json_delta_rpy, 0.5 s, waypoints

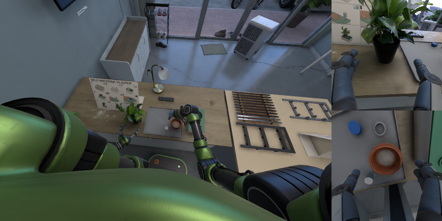R 462 -11 102, 0 -1 -100, -10 -99 1, 122, tips 0 -70 146, 12 69 147, -12 69 147. L 334 358 80, 97 0 -26, 0 -100 0, 125, tips 0 71 146, 12 -70 147, -12 -70 146. Base. Head 11 62. Camera 95 14 955, 46 9 -88, 19 -98 0

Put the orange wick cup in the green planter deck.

{"right": {"position": {"x": 0.0, "y": 1.4, "z": -11.1}, "rotation": {"roll": 0.4, "pitch": -0.2, "yaw": 0.0}, "grip": 0.96, "thumb": {"thumb_x": 0.0, "thumb_y": 2.0, "thumb_z": 0.1}, "index": {"index_x": 0.0, "index_y": -1.8, "index_z": -0.1}, "middle": {"middle_x": 0.0, "middle_y": -1.9, "middle_z": -0.1}}, "left": {"position": {"x": 0.1, "y": -0.3, "z": 0.2}, "thumb": {"thumb_x": 0.0, "thumb_y": -0.1, "thumb_z": 0.5}, "index": {"index_x": 0.0, "index_y": -0.6, "index_z": 0.5}, "middle": {"middle_x": 0.0, "middle_y": -0.1, "middle_z": 0.1}}, "base": {"forward": 0.0, "left": 0.1, "turn_left": 0.0}}
